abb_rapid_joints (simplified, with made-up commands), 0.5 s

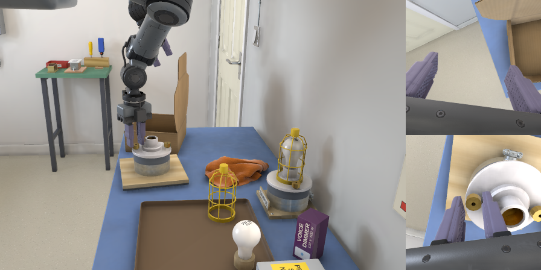R joints 71 -8 -124 95 -60 -21 -109, 241 58 119, 0 1 -100, 85 53 0, 27. L joints 7 116 -56 127 -15 -16 -107, 325 523 309, 43 9 -90, -48 -82 -31, 94. Torso joints 787. Base. Camera 336 -1039 549, 10 93 -35, 100 -10 3
T_ROB_R: MoveAbsJ [70.9,-8.3,-124.4,94.8,-59.5,-21.2,-109.2], v10, fine, tool0;
T_ROB_R: g_MoveTo 26.7;
T_ROB_L: MoveAbsJ [7.4,115.8,-55.9,127.1,-14.7,-16.4,-106.5], v10, fine, tool0;
T_ROB_L: g_MoveTo 94.0;
Set_torso [786.7];
Set_base [0.0,0.0,0.0];

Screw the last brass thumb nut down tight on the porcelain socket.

T_ROB_R: MoveAbsJ [73.1,-10.5,-127.4,94.6,-56.9,-18.9,-147.3], v30, fine, tool0;
T_ROB_R: g_MoveTo 10.6;
T_ROB_L: MoveAbsJ [7.4,115.7,-55.9,127.0,-14.7,-16.5,-106.6], v10, fine, tool0;
Set_base [-0.1,0.2,0.0];
